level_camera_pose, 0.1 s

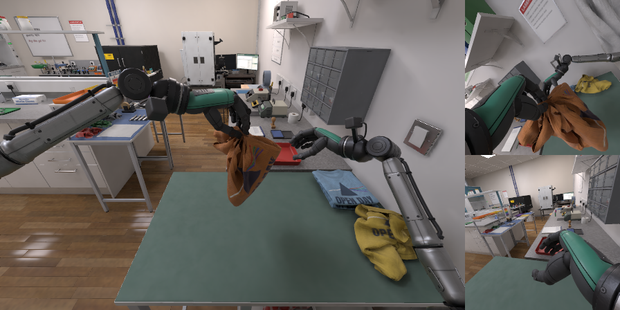R 200 295 518, -74 62 25, 9 -28 96, 49, tips 15 15 124, 21 79 125, 4 79 126, -12 80 122, -28 82 109. L 17 180 391, 49 85 19, -80 53 -29, 1, tips 15 -42 123, 20 -58 126, 5 -58 125, -12 -52 122, -28 -54 109. Base. Head 0 30. Camera 1447, 0 52 85, 100 0 0
R550574380426562525509472596049t500500500i500500500m500500500r500500500l500500500 L504545348549585519420553471001t500500500i500500500m500500500r500500500l500500500 B500500500 E500500

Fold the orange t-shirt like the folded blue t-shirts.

R549569378418551527517477596050 L504545346550586514418552477000t503481491i500515495m500506497
